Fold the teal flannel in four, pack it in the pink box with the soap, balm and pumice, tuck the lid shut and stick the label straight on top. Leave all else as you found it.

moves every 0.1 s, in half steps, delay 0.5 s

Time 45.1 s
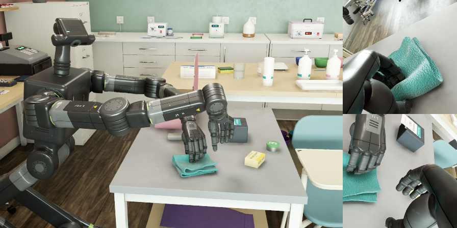C520 R539637545505600500530499595050t515514624i521579625m504580625r487580622l472582609e458604524 L518664575503599487473513595030t515477624i521431626m504432625r487433622l472430609e480621676

Lt500494500i500507500m500505500r500507499l500506500
Lt500493500i500509499m500505500r500506499l500506500
Lt500492499i500509499m500506500r500506500l501506500
Lt500496499i500504499m500506500r500505500l501506500
Lm500507499r501506500l500506500
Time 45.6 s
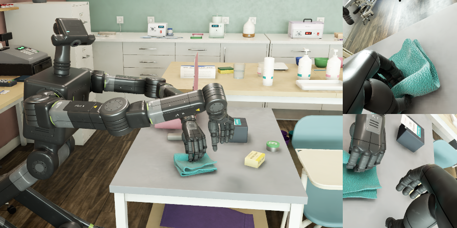C520 R539637545505600500530499595050t515514624i521579625m504580625r487580622l472582609e458604524 L518664575503599487473513595018t515471625i521438626m504438625r487442622l472439609e480621676

Lt500486496i499510497m500504498r501503499l500502500
Lt502473491i499516494m501506496
Lt504464485i499520492m501508495
L498486501t504464484i498520491m501509495
L500456494t503466485i495518492e504470488
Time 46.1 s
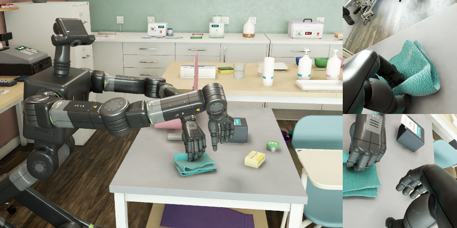C520 R539637545505600500530499595050t515514624i521579625m504580625r487580622l472582609e458604524 L518664575503599487473513595013t515471626i521443627m504443627r487449622l472448610e480621676

L500424489i492516493
L499402492l500501500
L496392500i493518492m500509496
L495384509t504467485i498521491r500502500
L483384517502506499500
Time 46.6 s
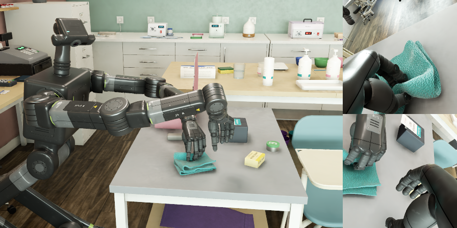C520 R539637545505600500530499595050t515514624i521579625m504580625r487580622l472582609e458604524 L518663575503599488473512595005t517466625i527447626m505444625r488450622l472449610e480619675

L467386526503514497500e496444512
L447404534505526496500m500510496r500502499e494452522
L431422543504534494500e494466533
L419442545504540494500e494482535
L417452546506542493500l500501500e495488530
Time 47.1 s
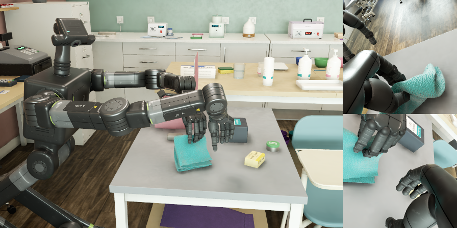C520 R539637545505600500530499595050t515514624i521579625m504580625r487580622l472582609e458604524 L518639574503599488473512595005t516465625i524446626m505444625r487451622l472450610e481606674

L418456543507542495500e493486526
L416456544507542495500
L414456545506542493500
L414456545506544493500
L416456544506542493500
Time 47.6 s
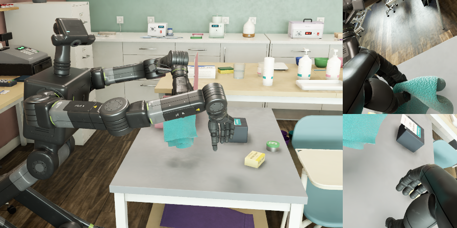C520 R539637545505600500530499595050t515514624i521579625m504580625r487580622l472582609e458604524 L506621582505599490494510599004t517465625i524446626m504445625r487452622l472450610e479599680

L418456543507542495500
L416456544507542495500e494478507
L416456544507544495500e493474505
L436466534505532496500e495484504
R496496501 L464482518503518497500
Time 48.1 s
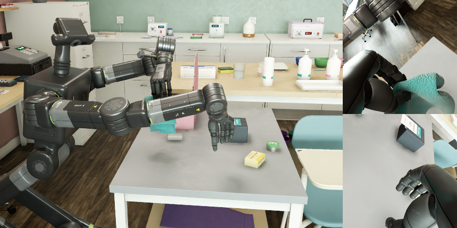C520 R539637545505600500530499595050t515514624i521579625m504580625r487580622l472582609e458604524 L484610593508599493532504595004t518465625i524446626m504446625r487452622l472451610e477595687

hold
L498500501
L500498500501500502500
hold
hold
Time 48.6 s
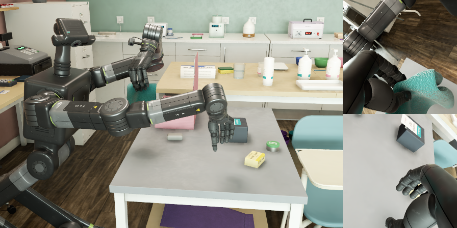C520 R539637545505600500530499595050t515514624i521579625m504580625r487580622l472582609e458604524 L467600602511599494559498581004t518465625i524446627m504446625r487452622l472451610e476591689

hold
B504506507
B510517519
B517531533
B523542543
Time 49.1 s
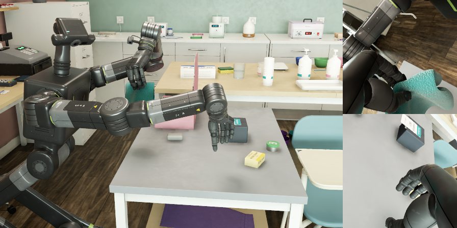C520 R539637545505600500530499595050t515514624i521579625m504580625r487580622l472582609e458604524 L467600603511599494560498580004t518465625i524446627m504446625r487452622l472451610e476591688

B528550552
B530555557
B530556559
B528553556
B525547551
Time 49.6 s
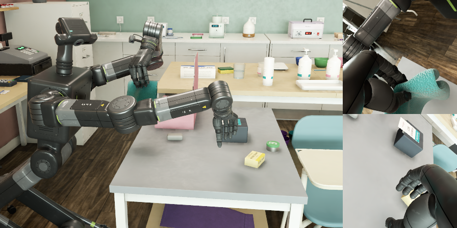C520 R548637562505600501524498597050t515514624i521579625m504580625r487580622l472582609e473604542 L473600615511599496555497584004t518465625i524446626m504446625r487452622l472451610e477591707

B521539542
B516529531
L498498494 B509516517
Lt502466484
hold
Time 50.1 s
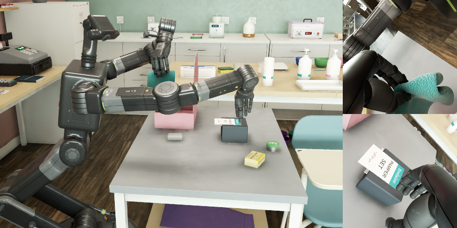C520 R574637626504600501504499600050t515514624i521579625m504580625r487580622l472582609e502604588 L489600662512599497537498593004t517465625i524446626m504446625r487452622l472451610e475591750

hold
hold
hold
hold
hold
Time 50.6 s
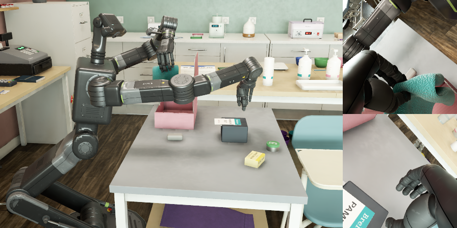C520 R579637650505600501497499600050t515514624i521579625m504580625r487580622l472582609e509604602 L492600680512599498530498595004t517465625i524446626m504446625r487452622l472451610e472591763

hold
hold
hold
hold
hold
